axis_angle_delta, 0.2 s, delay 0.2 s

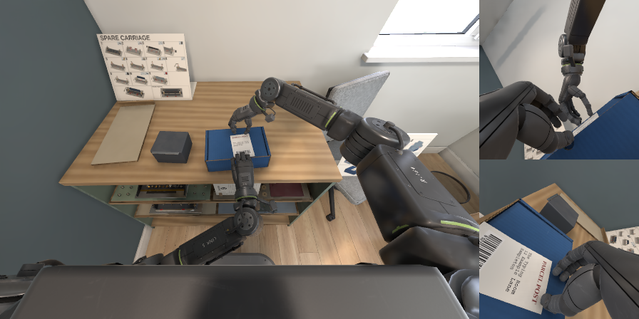R 582 -4 890, 1 5 -100, 7 100 5, 30, tips 15 19 104, 18 61 106, 3 61 106, -11 62 102, -23 63 91. L 433 -18 898, 86 8 -51, -51 -5 -86, 13, tips 13 -25 104, 17 -51 105, 3 -51 106, -10 -52 102, -23 -53 92. Base. Head 0 54. Camera 123 0 1339, 58 0 -81, 0 -100 0

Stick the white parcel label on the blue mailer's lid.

right position: 0.1 -0.1 -0.5; rotation: 0.97 0.18 0.13 0.3; gripper: 3.3; thumb: -0.6 -0.4 0.0; middle: 0.0 0.0 0.0; ring: 0.0 0.0 0.0
left position: 0.2 0.0 -4.0; rotation: -0.09 1.00 -0.01 8.0; gripper: 0.6; thumb: -0.1 -0.2 0.0; index: 0.0 0.0 0.0; middle: 0.0 0.1 -0.1; ring: 0.0 0.1 0.0; little: 0.0 0.1 0.0
base: 0.0 0.0 0.0
head: 0.0 -0.1
